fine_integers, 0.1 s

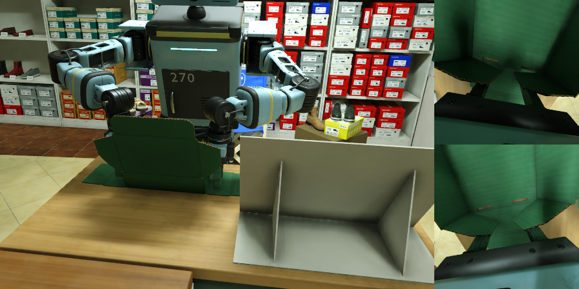R 525 -152 30, 0 0 -100, 100 0 0, 66. L 529 139 15, 0 0 -100, -100 1 0, 60. Base. Camera 1448 227 494, -92 -9 -37, -11 99 2
52526,-15215,2965,22189,22176,2,6621,52865,13851,1487,-22130,22276,15,6007,0,0,0

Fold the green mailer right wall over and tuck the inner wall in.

52720,-13223,2665,22188,22174,-17,6619,52951,13842,992,-22126,22257,10,6002,1,3,-1
